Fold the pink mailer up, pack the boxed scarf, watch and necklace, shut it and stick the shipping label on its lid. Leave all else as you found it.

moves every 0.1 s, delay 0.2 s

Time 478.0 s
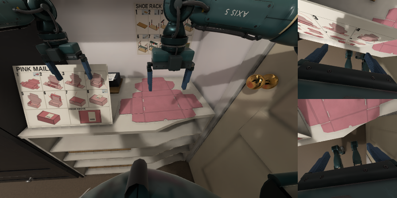C539 R515548328500600500600500508110e587504304 L423549347500600499600500508110e390504281 E495540

hold
B495502503
B484505510
B469510519
B457514527
B450516530
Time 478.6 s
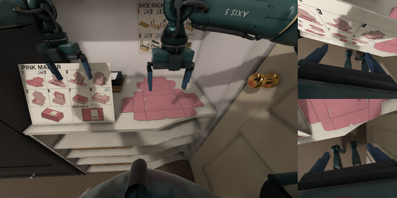C539 R515549328499600500600501508110e588504305 L423549347500600499600501508110e391504282 E495540

B450516531
B454515528
B465512522
B479507513
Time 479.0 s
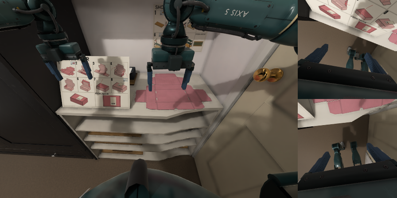C539 R515548328500600500600500508110e588504306 L423548347500600499600500508110e392504285 E495540

hold
hold
hold
hold
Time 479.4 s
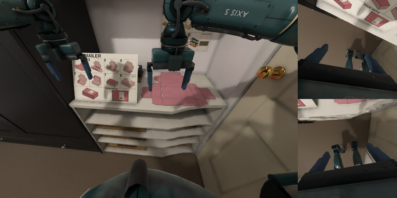C539 R515548328500600500600500508110e587504304 L423548347500600500600500508110e390504280 E495540

hold
hold
R483512507490512512460 L508502500498485490460
R467522514480523523460 L517503500496469479460
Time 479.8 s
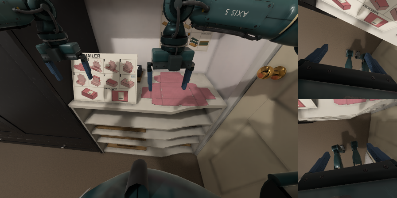C539 R515548328500600500600500508110e587504304 L423549347500600499600500508110e390504281 E495540

R461523519475528527460 L519504501494463475460
R462517520475530526460 L519503500492463476460e486512491
R465512521475531525460 L520503500490464476460e486511489
R467509524474531524460 L520503500489465476460
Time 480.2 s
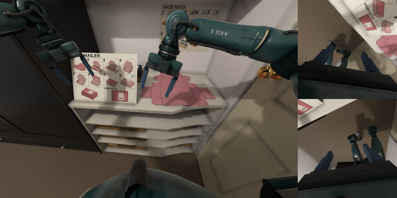C539 R502556333465591478592528471085e587515309 L430550347529596499583476550082e387508279 E495540

R471505528474531524460 L519504500486466476467
R475501531474531523460 L520504500484467476500
R480498534473530523460e506530499 L521504501482468476500
R485497538473531523460 L521504501480469475500
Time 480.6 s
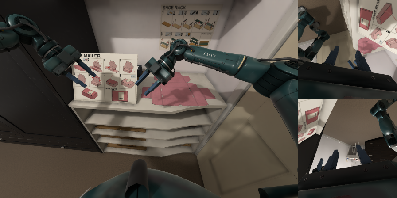C539 R489559344425561474555534423049e588530312 L439552347560580506534468588046e380514274 E495540

R491497542473531522464 L521505501479470475500e489513487
R497496544473530522500 L521506500478471475500e490511486
R504496546473530522500 L522506500477473475500
R510497549472530522500 L523507501476474474500
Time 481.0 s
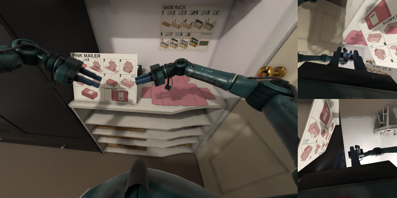C539 R483558361403524496505506400013e590543311 L449554347580557518482495598035e375520269 E495540

R517499550472530522500 L524507501476474474500
R523502550473530523500 L524508501475474474500
R529506549473530523500 L526509501474475474500
R534509546473529523500 L527511502475476474500
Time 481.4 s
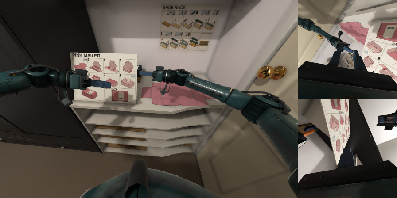C539 R489557383407499536468461414000e592555308 L459557347587534536452542577035e372526265 E495540

R538512543473529523500 L529512502475476474500
R542516540472529523500 L531514501474475474500
R544519535473528523500 L533517501475474476500
R545521531473527523500 L536520501475474478500
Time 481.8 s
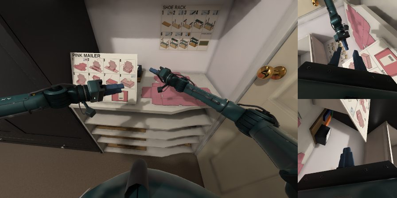C539 R504562402433494574460419457000e590568305 L471562348580519557456583533035e372534267 E495540

R545524525473526524500 L541523501477473481500
R544526520473525524500 L545527501480471484500
R543529514472525524500 L549530499486473490500
R541530509471524525500 L550531498492477496500
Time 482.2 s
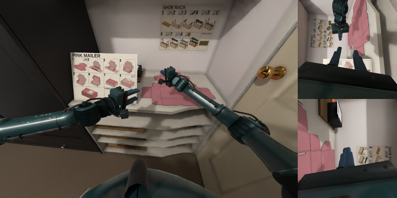C539 R524572414467512594486401507000e586575302 L489571348559522578481597486035e382554280 E495540

R538530504470522527500 L552533497500481500500
R533528499470520528500e491497505 L552533496507484503500e580536513
R526524493470518528500 L552533495513484502500e579531502
R520521489469515530500 L552533494518483499500e581530490
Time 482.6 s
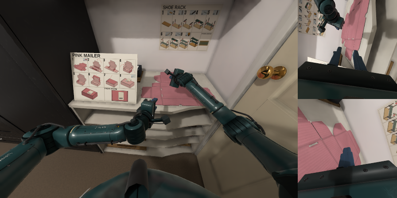C539 R541585417488545589532417546000e583576303 L511585346533526591494597475035e414576295 E495540

R515513487469511532500 L541538497516486498500e568526482
R510505484471508533500 L527544502511490497500e550519480
R503512486477504527500 L513534504506495498500
R501525490485501519500
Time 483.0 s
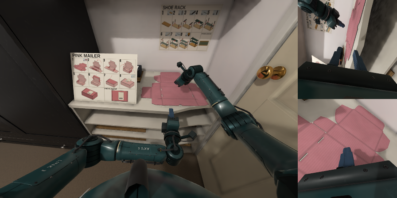C539 R549593412476573564571469563000e580573306 L530600345511504599499600496035e447588292 E495540

R500522495493500510500 L499503502500500501500
R500509498 L499501501
R500501500
R500500500500500499500
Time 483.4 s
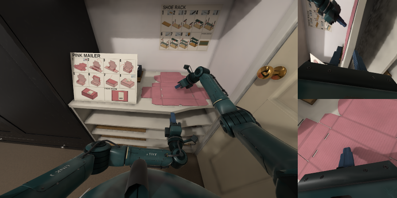C539 R550601408458576549577500564000e579572307 L533606345508500600500600500035e455591288 E495540

hold
hold
hold
R501499501 L500500501
hold
